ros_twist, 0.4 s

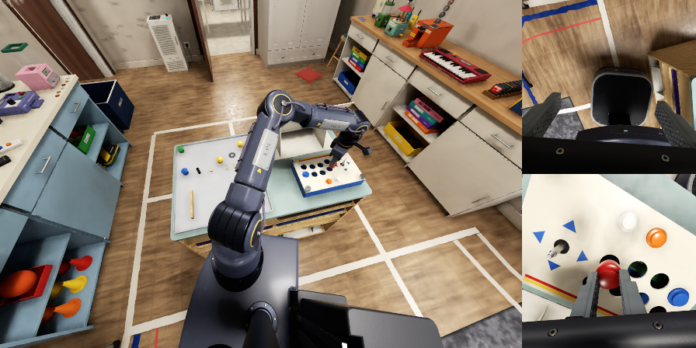R -296 -600 113, 0 0 -100, 58 82 0, 23. L 424 131 377, 0 0 -100, 0 -100 0, 110. Base. Head -83 57. Camera -21 -72 754, 7 -55 -83, -99 -12 0

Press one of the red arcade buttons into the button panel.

right_twist: {linear: {x: 0.004, y: 0.002, z: 0.000}, angular: {x: 0.00, y: 0.00, z: 0.00}}
right_gripper: {position: 0.000}
left_twist: {linear: {x: 0.000, y: 0.000, z: 0.000}, angular: {x: 0.00, y: 0.00, z: 0.00}}
left_gripper: {position: 0.110}
cmd_vel: {linear: {x: 0.000, y: 0.000}, angular: {z: 0.000}}
head: {pan: 0.00, tilt: 0.00}
